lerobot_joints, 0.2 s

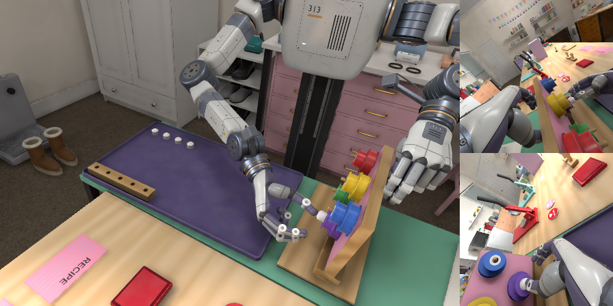R joints 53 18 -70 76 46 -16 117, 660 114 77, 9 99 -8, 90 -11 -42, 34, tips 16 21 125, 24 70 125, 6 70 125, -10 40 66, -21 39 60. L joints 110 63 -120 119 40 -43 81, 587 237 163, 28 -15 -95, -96 4 -29, 46, tips 15 -16 124, 23 -77 125, 7 -77 125, -10 -40 66, -21 -39 59. Torso joints 645. Base. Camera 1085 123 535, -73 -31 -60, -43 90 6
{"right_j1.pos": 52.7, "right_j2.pos": 17.6, "right_j3.pos": -70.0, "right_j4.pos": 75.5, "right_j5.pos": 45.7, "right_j6.pos": -16.4, "right_j7.pos": 116.6, "right_grip.pos": 35, "right_thumb_x.pos": 15.8, "right_thumb_y.pos": 21.1, "right_thumb_z.pos": 124.6, "right_index_x.pos": 23.8, "right_index_y.pos": 70.3, "right_index_z.pos": 125.0, "right_middle_x.pos": 6.3, "right_middle_y.pos": 69.8, "right_middle_z.pos": 125.3, "right_ring_x.pos": -9.6, "right_ring_y.pos": 40.4, "right_ring_z.pos": 65.8, "right_little_x.pos": -21.1, "right_little_y.pos": 39.2, "right_little_z.pos": 59.6, "left_j1.pos": 110.3, "left_j2.pos": 63.4, "left_j3.pos": -120.1, "left_j4.pos": 118.6, "left_j5.pos": 39.7, "left_j6.pos": -43.4, "left_j7.pos": 81.5, "left_grip.pos": 48, "left_thumb_x.pos": 14.9, "left_thumb_y.pos": -16.0, "left_thumb_z.pos": 124.2, "left_index_x.pos": 22.6, "left_index_y.pos": -76.7, "left_index_z.pos": 125.3, "left_middle_x.pos": 6.8, "left_middle_y.pos": -77.4, "left_middle_z.pos": 124.8, "left_ring_x.pos": -9.9, "left_ring_y.pos": -40.2, "left_ring_z.pos": 65.9, "left_little_x.pos": -21.3, "left_little_y.pos": -39.0, "left_little_z.pos": 59.2, "t1.pos": 645.4, "forward.pos": 0.0, "left.pos": 0.0, "turn_left.pos": 0.0}

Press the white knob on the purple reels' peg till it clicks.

{"right_j1.pos": 51.7, "right_j2.pos": 14.8, "right_j3.pos": -68.4, "right_j4.pos": 74.2, "right_j5.pos": 42.7, "right_j6.pos": -18.0, "right_j7.pos": 117.2, "right_grip.pos": 31, "right_thumb_x.pos": 13.8, "right_thumb_y.pos": 25.4, "right_thumb_z.pos": 123.6, "right_index_x.pos": 23.8, "right_index_y.pos": 70.4, "right_index_z.pos": 125.0, "right_middle_x.pos": 6.2, "right_middle_y.pos": 70.3, "right_middle_z.pos": 124.4, "right_ring_x.pos": -9.7, "right_ring_y.pos": 40.4, "right_ring_z.pos": 65.8, "right_little_x.pos": -21.6, "right_little_y.pos": 39.1, "right_little_z.pos": 59.1, "left_j1.pos": 110.3, "left_j2.pos": 63.4, "left_j3.pos": -120.2, "left_j4.pos": 118.5, "left_j5.pos": 39.8, "left_j6.pos": -42.7, "left_j7.pos": 81.0, "left_grip.pos": 48, "left_thumb_x.pos": 15.1, "left_thumb_y.pos": -15.4, "left_thumb_z.pos": 124.6, "left_index_x.pos": 24.0, "left_index_y.pos": -77.3, "left_index_z.pos": 125.1, "left_middle_x.pos": 6.9, "left_middle_y.pos": -77.3, "left_middle_z.pos": 124.8, "left_ring_x.pos": -9.9, "left_ring_y.pos": -39.8, "left_ring_z.pos": 66.2, "left_little_x.pos": -21.1, "left_little_y.pos": -39.1, "left_little_z.pos": 58.5, "t1.pos": 645.2, "forward.pos": 0.0, "left.pos": 0.1, "turn_left.pos": 0.0}
